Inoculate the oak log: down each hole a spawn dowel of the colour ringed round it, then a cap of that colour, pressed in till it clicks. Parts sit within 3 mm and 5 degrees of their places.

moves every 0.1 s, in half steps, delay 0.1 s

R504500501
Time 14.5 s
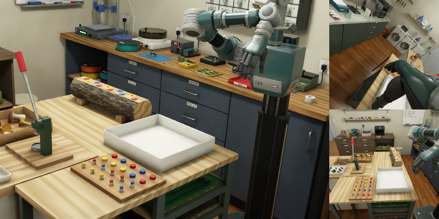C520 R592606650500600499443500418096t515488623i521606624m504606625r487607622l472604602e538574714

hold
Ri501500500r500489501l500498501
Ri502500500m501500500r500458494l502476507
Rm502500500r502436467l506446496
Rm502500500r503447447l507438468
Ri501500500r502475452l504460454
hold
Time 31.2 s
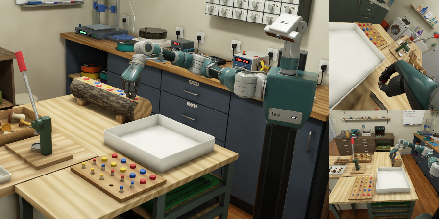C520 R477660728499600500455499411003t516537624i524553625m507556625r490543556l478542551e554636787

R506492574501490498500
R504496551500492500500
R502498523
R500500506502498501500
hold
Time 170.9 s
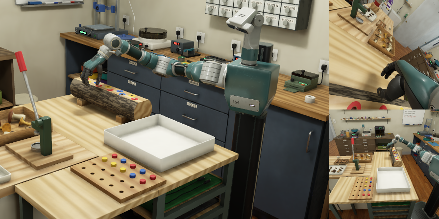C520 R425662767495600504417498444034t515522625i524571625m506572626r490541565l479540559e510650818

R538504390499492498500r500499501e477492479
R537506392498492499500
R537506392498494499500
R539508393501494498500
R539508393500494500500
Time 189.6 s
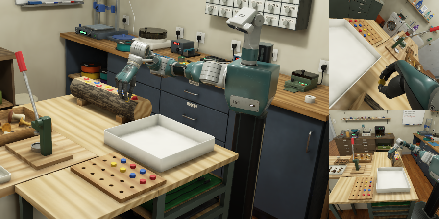C520 R471661727500600500447500415014t515532624i524561626m506562625r490541558l478541553e507649815

R514488610501494498500e566540544
R514492604e564536537
R515500594502496499500e558532529
R512512568502494501500
R507520542
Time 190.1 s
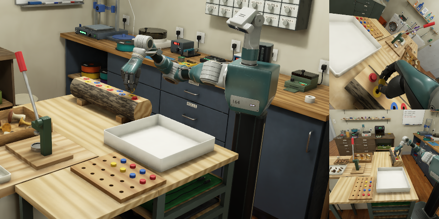C520 R475660754500600500450500413014t515532624i524561626m506562625r490541558l478541553e524659825

R501514517
R501504504501498498500
Rt501506499i499497499r499501500
R501500496
hold
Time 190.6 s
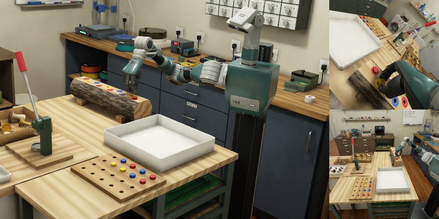C520 R475662758500600500452500412014t515532624i524561626m506562625r490542558l478541553e529662827

R499506496
R497512495
R499516496
R501516498
R502516499
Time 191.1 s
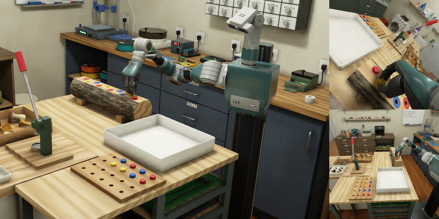C520 R474665757500600500452500412014t516532624i524561626m506562625r490542558l478541553e529662827

R502516499
hold
hold
hold
Rt501503499i500499500m500498499
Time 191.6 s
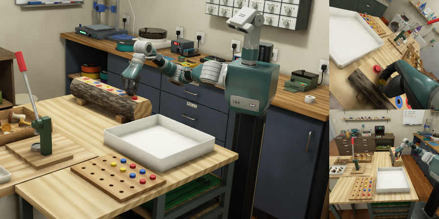C520 R474667757500600500452500412014t515532624i523560625m506563625r490542558l478541553e531663828

Rt501500500i500500501m500499500
Rt500499500i500501500m500501500
Rt500498500i500502500m500502500
R502498499t500498500i500503499m500503500
R501496498t500497500i500504500m500503500
R501486498t500492500i500509500m500508500r500499502l500499502
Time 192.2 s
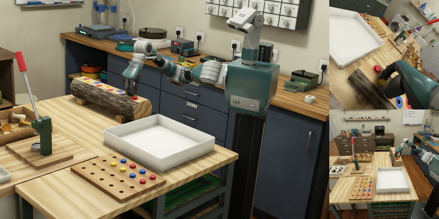C520 R475667757500600500452500412018t515530625i523562626m506565625r490542558l478541553e531663828

R502476501i500508500m500506500r501498503l500499504e487498494
R510476515i500506500m500504500r500498506
R515484527r500499505l500500503
R515494527r500500504
R510500517r500500502l500500502
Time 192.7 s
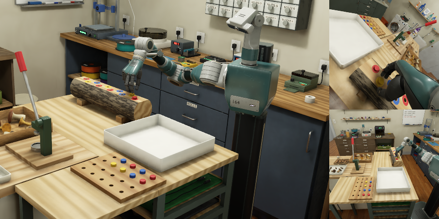C520 R476663760500600500452500412033t515523624i523571625m506571625r490540563l478540557e531663828

Rr500500502
R502502501l501500501
hold
Rl501499501
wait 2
R501500496
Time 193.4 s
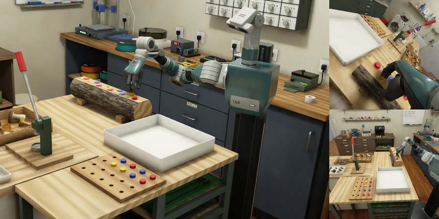C520 R477663763500600500452500412034t515522624i523571625m506571625r490540566l479539559e533664829

R502500494
hold
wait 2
R500508500
R502516501
R501524502
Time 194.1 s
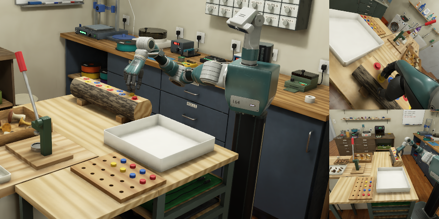C520 R477664762500600500452500412034t515522624i523571625m506571625r490540566l479539559e533664829

R503528503e516518501
R505540506
R504548507i501502501
R504546507
hold
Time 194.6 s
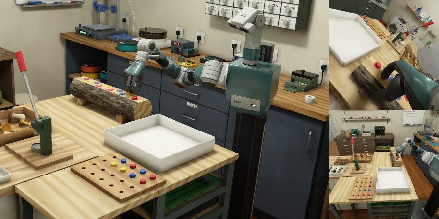C520 R477666762497600497452495412033t515522624i523570624m506571624r490540566l479539559e536667829

R503546505m500501503
hold
R503542505i501502502
R501528502i502502503m501502504
R500512500i502503503
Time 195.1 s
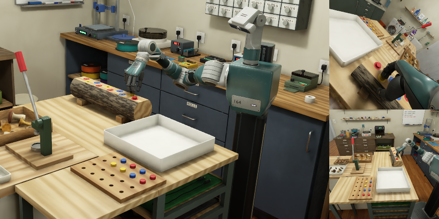C520 R477666762496600495452494412033t515522625i523570624m506571624r490540566l479539559e537667829

R500492500
R503474490m500502502e470478496
R504470451505502497500i500501500e454474487
R505478410504504501500i499499499m499499499e436466475
R504490385504504501500m499499498
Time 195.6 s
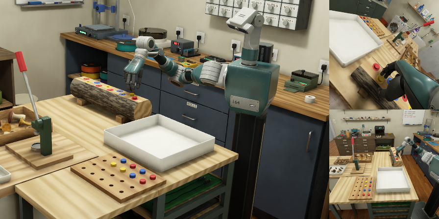C520 R477662760500600499452499412035t515522625i525573627m507573627r490540566l479539559e530663828

R502496378502504501500i499499499
R500500377500504500500
R502504378498504499500e425458449
R504506378498504499500e425460441
R502508378499504502500e427456435
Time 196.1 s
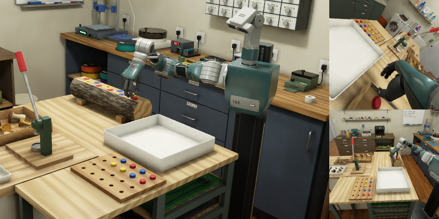C520 R477661730500600501449501414034t515522625i524571626m506572626r490540566l479539559e511651818

R501510380499504502500e430454424
R503512380499504502500
R503512382498506501500
R503516382
R503516382499504502500
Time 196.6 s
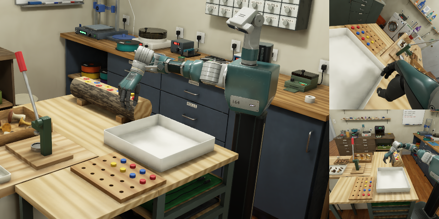C520 R476663699500600501446501416034t515522625i524571626m506572626r490540566l479539559e493639797

R503520382499504502500
R502522384499504502500
R502524386498504501500e478474396
R502526386498506501500
R504530387
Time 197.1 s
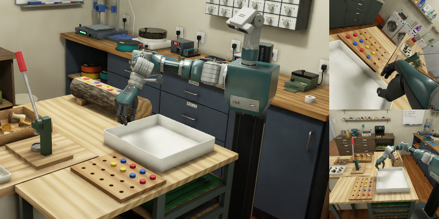C520 R476669668500600501443501418034t515522625i524571626m506572626r490540566l479539559e483631770

R503538390500504500500
R501544394500504500500
R503550405498504501500
R502556421498504501500e511512418
R500554450499506502500e510514445
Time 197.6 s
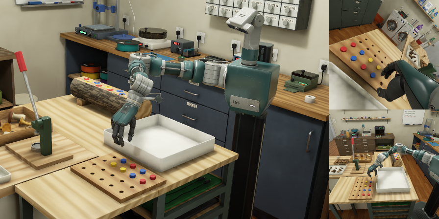C520 R476679640501600501440501420034t515522625i524571626m506572626r490540566l479539559e483630742

R501542475e506512473
R502526494
hold
hold
R502498501
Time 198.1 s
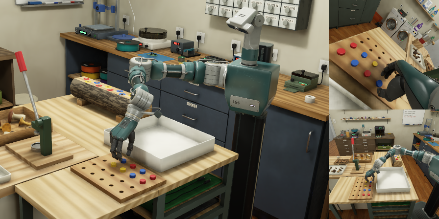C520 R476688633500600501438501422034t515522625i524571626m506572626r490540566l479539559e484632735

R502500501t500503500i500497500m500497500
R504508501t500505499i500497499m500497499r500500499
R506516502t500502500i500497500m500498500r500501500
R505520504t500504500i500495500m500495500
R503520503t500507500
Rt500504500i500495500m500495500
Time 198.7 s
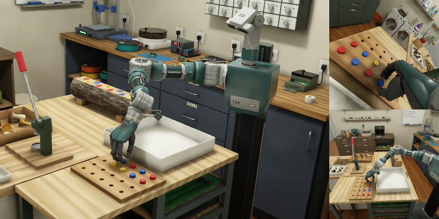C520 R476691633500600501438501422027t515526624i524568625m506569625r490540566l479539559e484634735

Rt500504500i500494500m500495500
Rt500503500m500495500
Rt500499500i500499500m500499500
Rt500504499i500498499m500498499r500500499l500500499
Rt500507498i499497499m500498498r500500497l500500497
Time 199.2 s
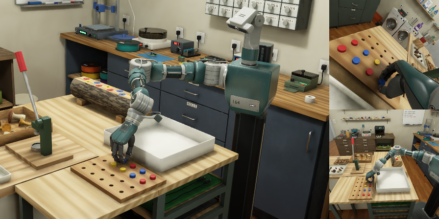C520 R476692633500600501438500422016t515531625i524561626m506562626r490541566l479539559e484634735

Rl501500497
Rm500497499r500500497
Ri500497499m500496499r500500497l501501498
R502490501l500500498
R502480501r500500497l500500498
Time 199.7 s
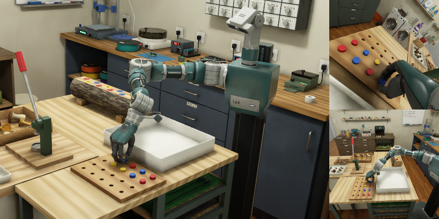C520 R476692633500600501438501422014t515532624i523561625m506562625r490541562l479539556e484634735

R502462499m500497499r500500497l500500498
R503450505
R501440534
R495440567r500501499l500501499
R490446593500498500500e488484592
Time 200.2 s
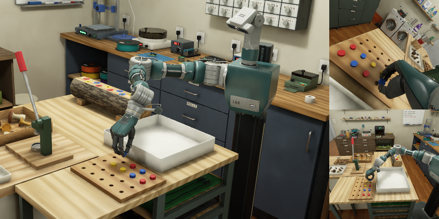C520 R476683635500600501438500422014t515532624i524560625m506562625r490540559l479540553e483631737

R489454603
R490462607500496500500r499501499
R491464610
R491468612501498498500
R491470612501498498500
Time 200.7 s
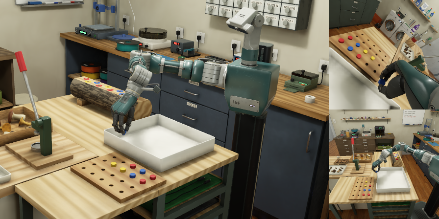C520 R473672661499600500440499420014t515532624i524560625m506562625r490542558l478541552e482630763

R489474611
R489474611502496501500
R488476613
R488478613
R490480614501498498500
